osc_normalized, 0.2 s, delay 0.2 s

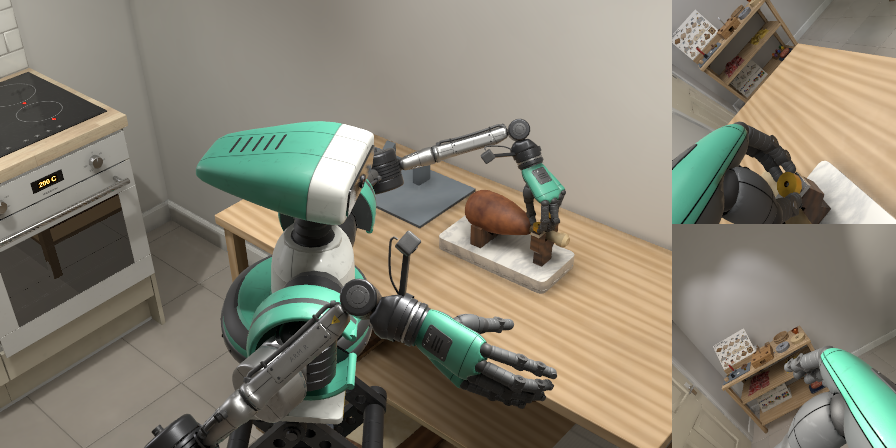R 346 -398 535, 88 28 -37, 34 -94 8, 96, tips 15 -12 123, 21 106 124, 4 106 125, -13 107 122, -28 104 102. L 484 446 155, 1 0 -100, -55 84 -1, 18, tips 16 -31 124, 24 -64 125, 5 -64 125, -10 -41 57, -21 -41 52. Base. Camera 213 -1267 1325, -9 82 -56, 100 7 -6

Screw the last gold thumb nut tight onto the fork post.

[0.000, 0.000, 0.000, 0.000, 0.000, 0.000, -1.00, 0.000, 0.000, 0.000, 0.000, 0.000, 0.000, 0.000, 0.000, 0.000, 0.000, 0.000, 0.000, 0.000, 0.000, 0.000, -0.001, -0.004, -0.002, -0.003, 0.001, -0.035, 0.57, -0.001, 0.045, 0.008, 0.005, -0.024, 0.005, 0.002, -0.032, 0.008, 0.008, 0.004, 0.004, -0.002, 0.008, 0.003, 0.000, 0.000, 0.000]
